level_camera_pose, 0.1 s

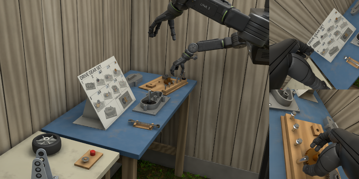R 305 684 2035, 0 100 0, -98 0 -18, 41, tips 12 13 104, 20 66 105, 5 66 105, -9 34 55, -18 32 50. L 128 278 1316, 0 100 0, 79 0 -61, 81, tips 13 10 103, 18 -89 104, 3 -90 105, -11 -90 102, -24 -88 86. Base. Camera 782, 1 37 93, 100 -2 0
R576671759500600500402500482041t500500500i500500500m500500500r500500500l500500500 L532569579500600500579500439081t500500500i500500500m500500500r500500500l500500500 B500500500

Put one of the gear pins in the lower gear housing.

R576673758500600500402500482032t501506500i500495500m500496500
